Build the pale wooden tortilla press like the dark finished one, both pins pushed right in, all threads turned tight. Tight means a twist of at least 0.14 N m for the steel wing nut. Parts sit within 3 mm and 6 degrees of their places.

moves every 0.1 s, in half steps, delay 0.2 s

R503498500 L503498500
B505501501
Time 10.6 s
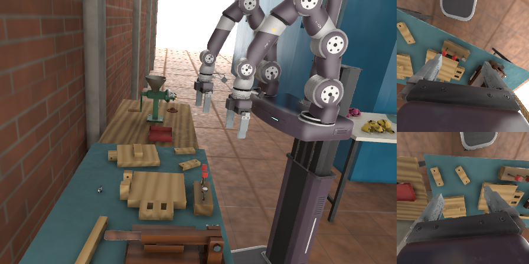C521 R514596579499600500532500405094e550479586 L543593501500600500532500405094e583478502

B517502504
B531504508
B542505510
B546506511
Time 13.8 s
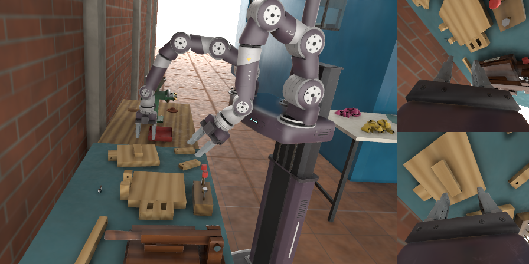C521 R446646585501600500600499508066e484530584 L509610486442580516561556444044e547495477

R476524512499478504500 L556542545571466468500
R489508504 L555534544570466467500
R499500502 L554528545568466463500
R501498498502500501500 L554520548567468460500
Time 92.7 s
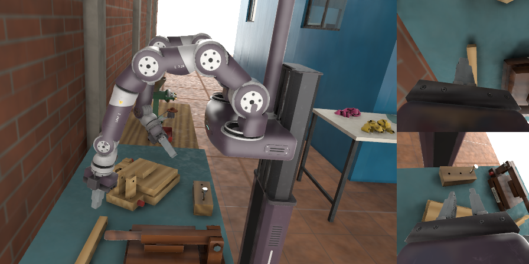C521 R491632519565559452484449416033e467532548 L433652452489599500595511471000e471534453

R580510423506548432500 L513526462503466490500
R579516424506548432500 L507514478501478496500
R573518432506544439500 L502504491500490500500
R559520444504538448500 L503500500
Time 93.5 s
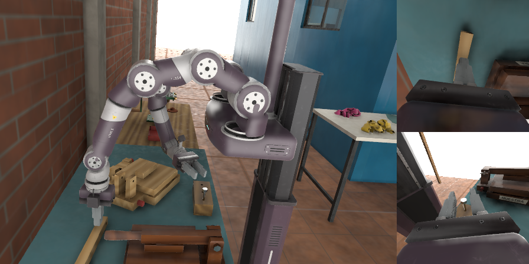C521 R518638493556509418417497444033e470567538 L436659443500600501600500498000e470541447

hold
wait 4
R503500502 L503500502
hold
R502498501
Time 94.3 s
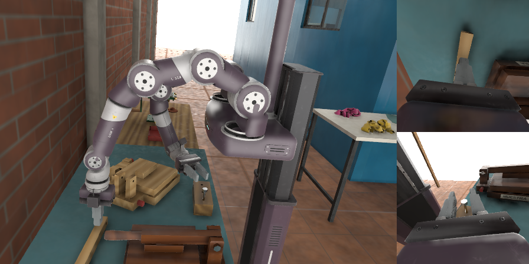C521 R519639492554509416416500445033e470568539 L436659443500600501600500498000e470541447

R502498501
R502498501500500500507 L502498501500500500540
R503502500 L502498501500500500540
R505506496 L502498501500500500540
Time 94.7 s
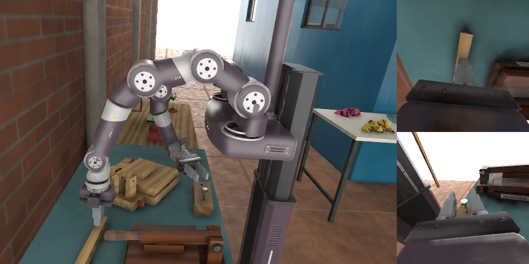C521 R519639492554509416416500445040e470568539 L436659443500600501600500498005e470541447

R509512492 L500498500500500500518
R512520487500498500500
R514524485 L503502500
R515520486 L503510500
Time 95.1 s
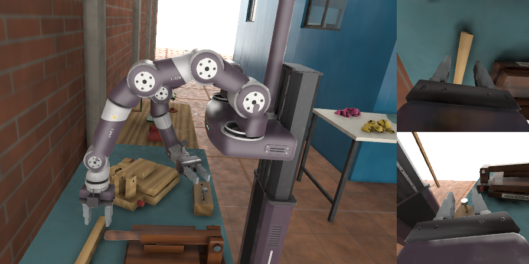C521 R520642490555508417417500445040e471571536 L436659443500600501600500498054e470541447

R512514491 L500520500
R506508495 L498532499
R502504497 L501536498
L500532500
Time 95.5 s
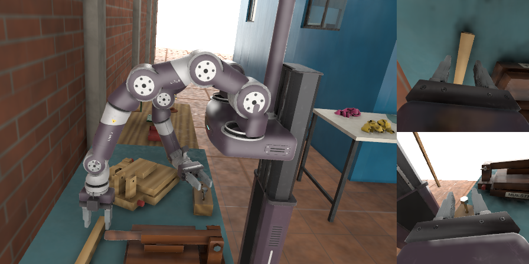C521 R523645488555508417417500445040e473575532 L436664443500600501600500498054e469546447

L500524500
L502514501
L502504501
hold
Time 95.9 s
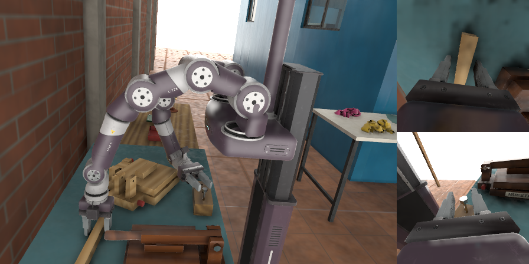C521 R522646488555508417417500445040e474575532 L436670442500600501600500498054e469552446

hold
R502500501500500500460 L502498501498500499460
L503498500498500499460
R502498501 L502498501500500500460
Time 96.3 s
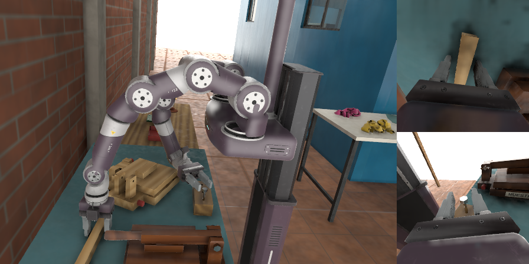C521 R522646488555508417417500445036e474575532 L436670442500600500600500498054e469552447

L502498501500500500473
hold
hold
hold
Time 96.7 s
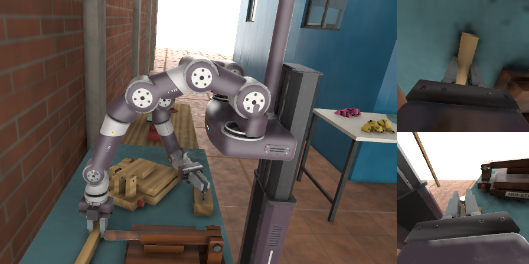C521 R522646488555508417417500445017e474575532 L436670443500600500600500498027e469552447

hold
R502492501 L502494501
R502484501 L500486500
R502470501 L497470500
R502456501 L493456500
R503446502 L478444499
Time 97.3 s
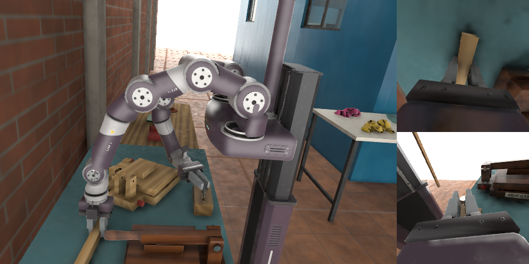C521 R522643488555509417417500445017e473572532 L435669442501600501600499498026e469549447

R502442501 L467440498
R502444501 L457444498
R502452501 L457452498
R502466501 L468464499
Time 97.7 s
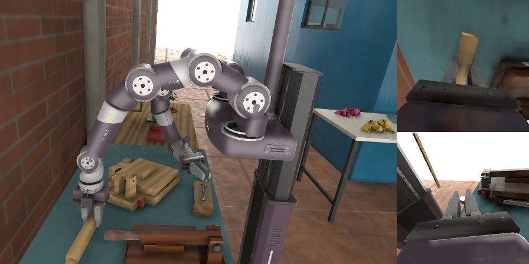C521 R522633488555509417417500445017e471563531 L431658442500600501600500499026e469543447

R503478500 L481478498
L493488500
hold
hold
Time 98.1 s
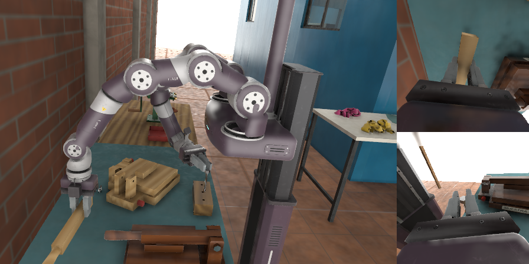C521 R523625488555509417417500445017e470556531 L423650442501600501600499498026e468540447

hold
B499499496
R502498501 B497494482
B494488465
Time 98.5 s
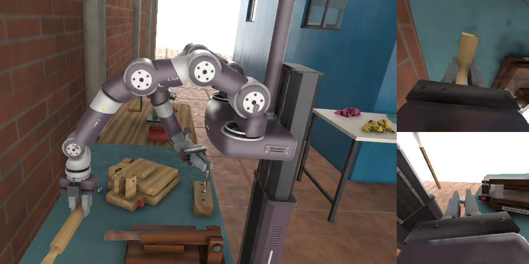C521 R523625488555508417416500445017e471556532 L423650442501600501600499498026e468540447

B491484451
B489481442
B489480440
B490482445
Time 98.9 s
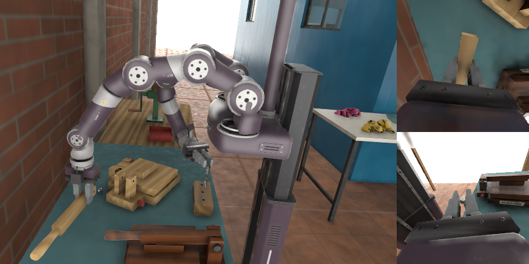C521 R524625499543508410410500457017e479556550 L419650468501600501599499484026e464540467

B492486456
B495492473
B498497490
hold
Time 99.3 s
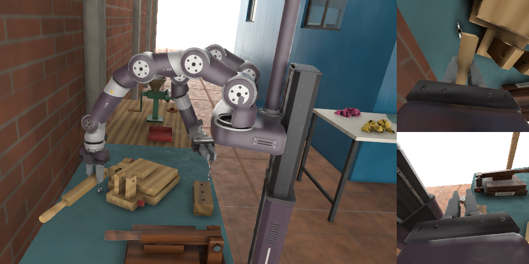C521 R527625511530508405405500470017e489556566 L419650494501600500596499471026e463540486

hold
L503498500499500502500
L503496502
hold
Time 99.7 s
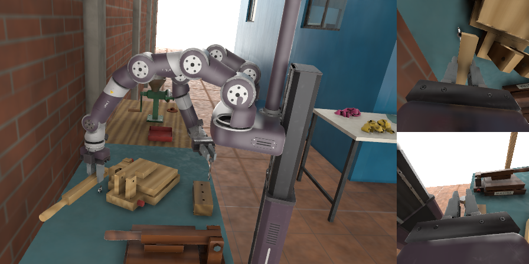C521 R527625510530508405405500470017e489556566 L419651493501600501596500471026e463540486

hold
hold
L506488499
L512474497498502499500
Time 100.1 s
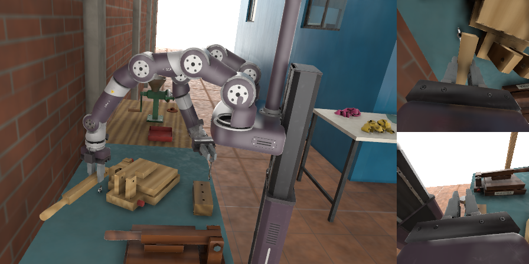C521 R527625510530508405405500470017e489556566 L419650493500600500596500471026e463540486

L522456494498510499500
L530442493500520497500
L535436486500534497500
L536432482498550499500
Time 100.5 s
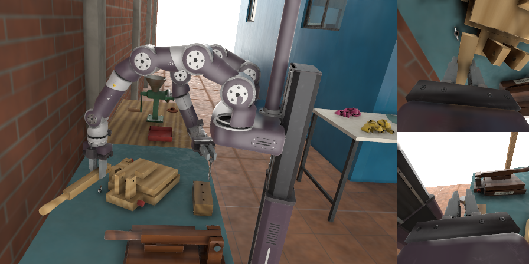C521 R527625510530508405405500470017e489556566 L423642492501600500593499463026e466531485

L537434480500560500500
L537438478500566500500
L536442475499570502500
L536444475498570503500
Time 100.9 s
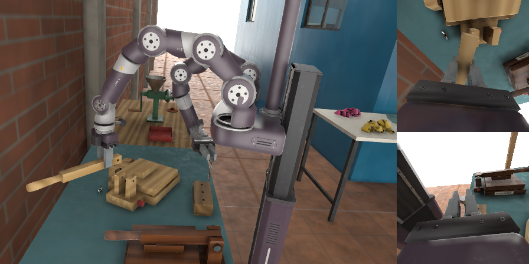C521 R527625510530508405405500470017e489556566 L430630488500600500573500432026e470519483

L537448478498568503500
R502498501 L535454484498568503500
R495490506500496510500 L532466494496570502500
R482482514500492520500 L526480509497570500500
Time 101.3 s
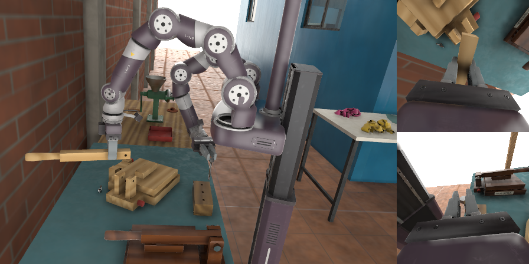C521 R527625510530508405405500470017e489556566 L438618483497600500521501402026e480504479

R464472525498484536500 L520494527497568500500
R447462538498474553500 L517506540499568502500
R432458547498468569500 L517514548499568502500
R423460552497466578500 L516516549499568502500
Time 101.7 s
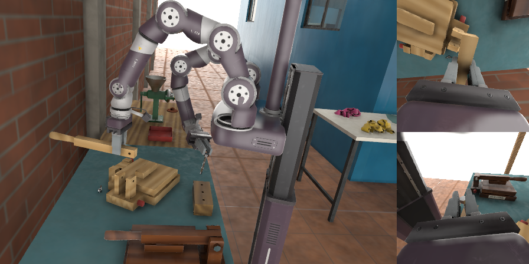C521 R521621514536515408410480461017e488547569 L442616487496600500474499404026e483501481

R418466556496464582500 L515520546497568500500
R414474555498462583500 L514522545499568502500
R411484556498462583500 L513524542500568500500
R409492555498464583500 L512526537500568500500
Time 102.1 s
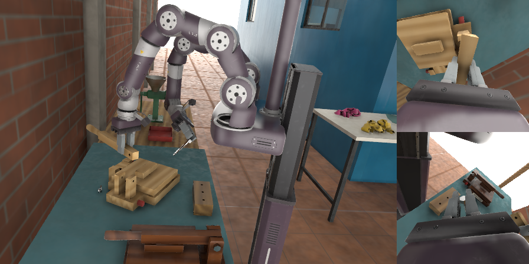C521 R500612528543542420457432441017e491521574 L446621499497600500423497436026e482505489

R408500553498464583500 L512528531500568500500
R408506553501464583500 L514530525500566500500
R408514553501466583500 L514532515500566500500
R405520554498464583500 L512532504500566500500
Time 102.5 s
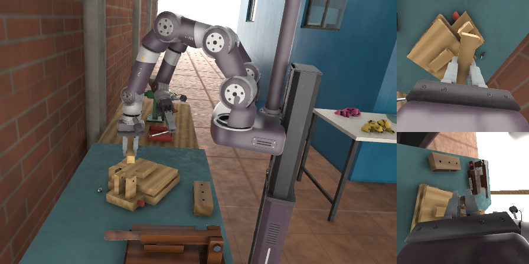C521 R482611538533562428513422439017e494515576 L448627505498600500402498478026e481508493

R403528553498464583500 L513530492500560500500
R402534551499466584500 L512526484500550500500
R403540550499466584500 L509520482501534498500
R407544548499468582500 L506512485501518498500
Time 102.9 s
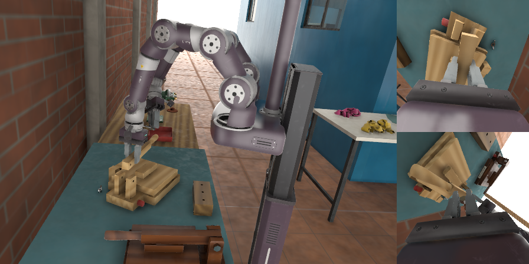C521 R458617552505574433577454455017e494518582 L450636505499600500405499531026e478515495

R418546543498472573500 L504504491
R430544537498476563500
R451534526500484547500
R471522516500490530500
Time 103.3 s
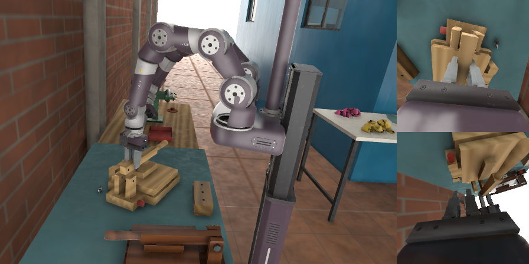C521 R439627562482570430597502477017e491533589 L451638503499600500408499538026e477516494

R488510506 L503496500501502498500
hold
hold
hold
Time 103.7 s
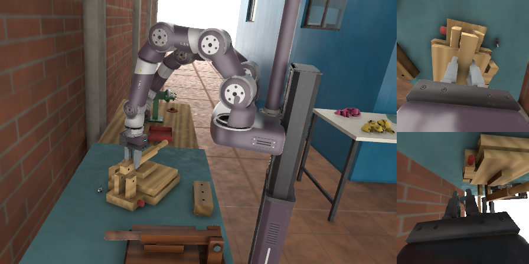C521 R435630564476567430597515481017e491538591 L451638503500600500408500539026e477516494

hold
L503500500
L503502500
L503506500502500501500
L503510500
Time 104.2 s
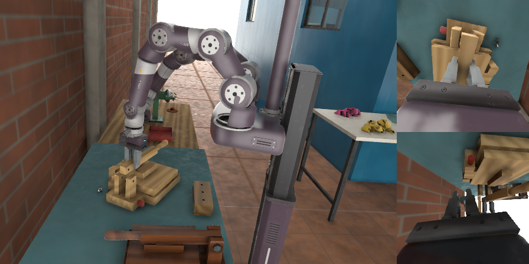C521 R435630564476567430597515481017e491538591 L451638503500600500408500539026e477517494

L503512500
L502510501
L502506501
R503498500499500502500 L503504500
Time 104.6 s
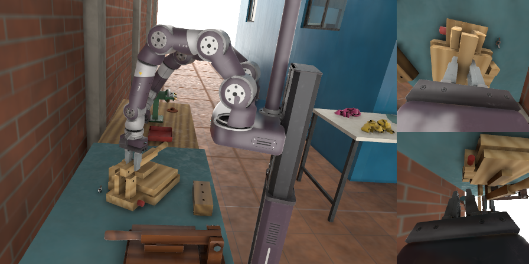C521 R435630564476567430597515481017e491538591 L451641503499600501408499539026e476519494

hold
hold
hold
L503502500
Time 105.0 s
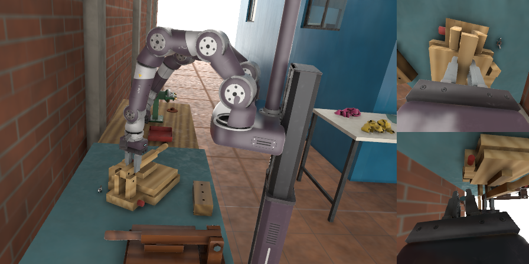C521 R435630564476566429597515481017e491538591 L451642503499600501408499539026e476520494

L503508500
L503514500
L504520498
L504520498
L504516501
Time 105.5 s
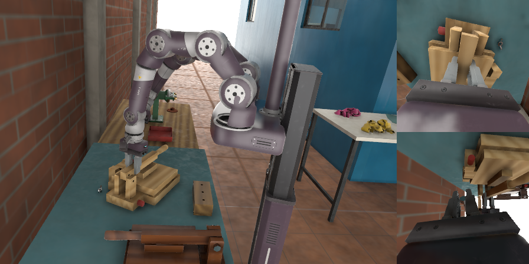C521 R435630564476566429597515481017e491538591 L451645503499600501408499539026e475523495

L502508501
L503504500
hold
hold
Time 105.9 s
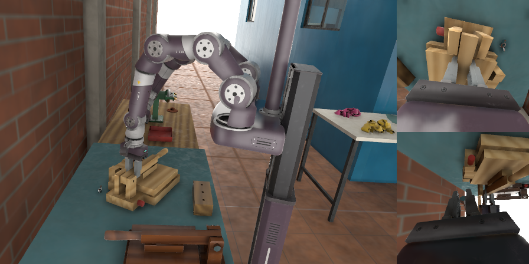C521 R435630564476566429597515481017e491538591 L451648503499600501408499539026e474525495

L501498498
hold
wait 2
L503498500500500500517
hold
